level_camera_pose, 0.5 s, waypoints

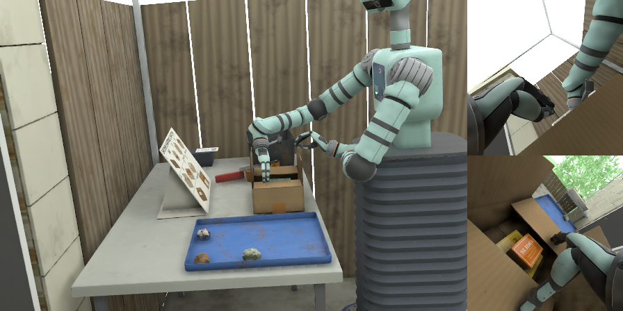R 82 564 1793, -1 100 0, -4 0 -100, 81, tips 12 -28 92, 18 106 93, 3 107 94. L 207 437 1777, -90 31 30, 30 95 -8, 0, tips 12 -34 104, 18 -41 105, 3 -41 105. Base. Camera 660, -2 25 97, 100 8 0
R520641698499600500496500400081t500500500i500500500m500500500 L552609694410531530530595492000t500500500i500500500m500500500 B500500500

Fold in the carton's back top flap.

R520642698500600500496500400081t499504502m501497501 L546614696409530529528595491000t501498499i500501499
